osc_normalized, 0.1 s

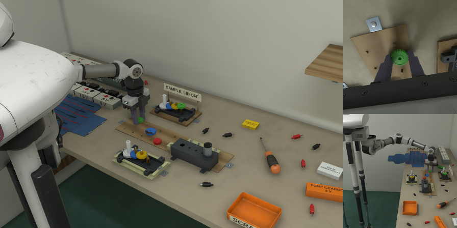R 825 120 22, -1 -1 -100, 99 -14 -1, 32. Camera -229 -677 892, 72 44 -55, 49 -87 -6

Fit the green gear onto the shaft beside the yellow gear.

[-0.006, 0.000, 0.038, 0.000, 0.000, 0.000, 0.52]
